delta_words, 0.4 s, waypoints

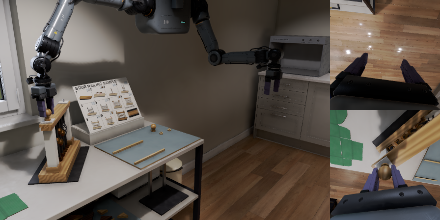R -509 373 1149, 0 100 0, 35 0 94, 36. L 614 372 1568, 0 100 0, 74 0 67, 94. Camera 698, 0 30 95, 100 0 0

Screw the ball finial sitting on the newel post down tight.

R right 0 cw 51 close 10 L right 0
